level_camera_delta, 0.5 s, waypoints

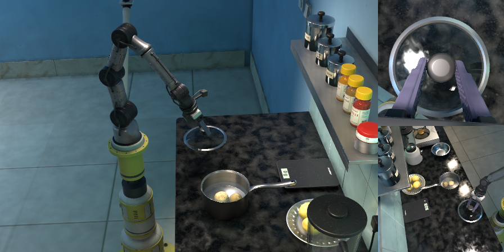R 13 1106 1601, 38 90 23, 50 1 -86, 40. Camera 1239, -3 56 83, 100 5 0

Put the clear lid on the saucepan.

R541452310499558500460
